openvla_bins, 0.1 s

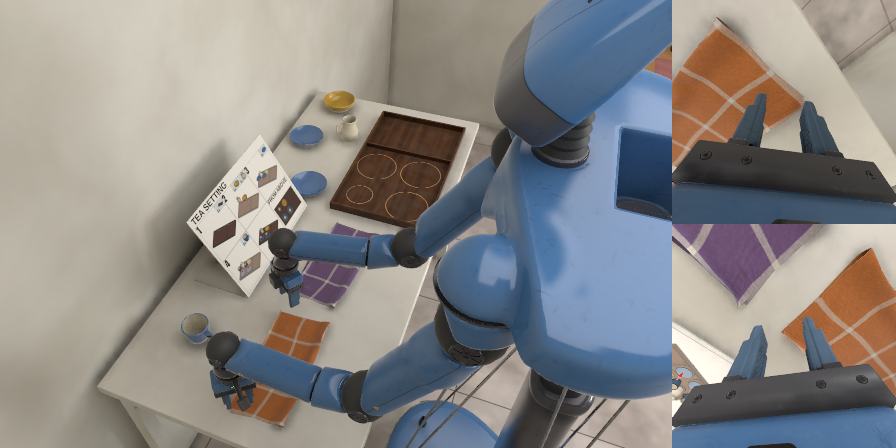R -131 201 1542, 1 69 72, 56 60 -58, 45. L -234 423 1330, 2 70 72, -96 21 -18, 42. Base. Camera 1306, -2 -70 -72

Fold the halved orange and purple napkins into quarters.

131 127 130 128 138 139 122 131 129 128 128 118 116 123 128 128 128
